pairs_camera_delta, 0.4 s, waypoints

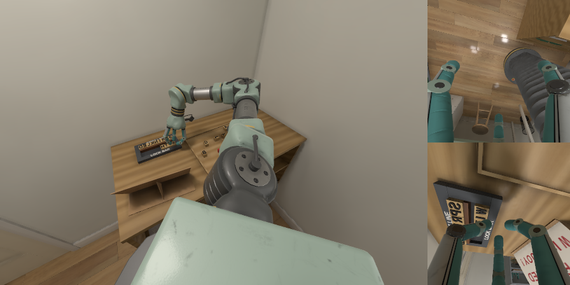R -202 -6 725, -24 83 51, 26 56 -78, 27, tips 0 -23 146, 18 10 146, -18 10 145. L -428 324 126, 0 73 68, 27 -66 70, 142, tips 0 82 147, 71 -41 147, -71 -41 147. Base. Head -74 43. Camera 1412, 0 -73 -68

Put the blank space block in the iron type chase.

R: position x=+134 y=-2 z=-5 rotation rx=+1.3 ry=-13.8 rz=-15.9 grip=+3 thumb thumb_x=+0 thumb_y=+0 thumb_z=+0 index index_x=+2 index_y=+1 index_z=+1 middle middle_x=-1 middle_y=+1 middle_z=+1 | L: position x=+0 y=+0 z=+0 rotation rx=+0.1 ry=+0.0 rz=+0.0 | base forward=+0 left=+0 turn_left=+0.0
